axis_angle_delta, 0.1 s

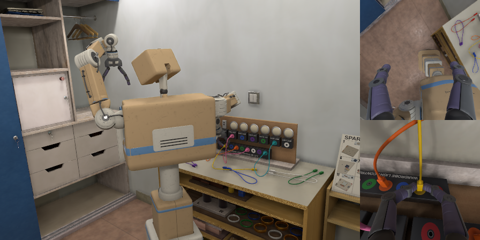R 471 -535 77, 23 -44 -87, 82 56 -7, 8, tips 0 -13 145, 0 12 145. L 334 198 588, 15 -1 -99, 0 -100 1, 126, tips 0 75 146, 0 -74 147. Base. Camera -1286 313 741, 93 -28 -23, -30 -95 -5

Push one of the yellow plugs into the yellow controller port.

right position: -0.1 0.0 -0.1; rotation: -0.48 -0.38 -0.79 0.1; gripper: 1.5; thumb: 0.0 -0.4 0.0; index: 0.0 0.4 0.0
left position: -0.1 -0.1 0.0; rotation: -0.66 -0.75 0.01 0.1
base: 0.0 0.0 0.0
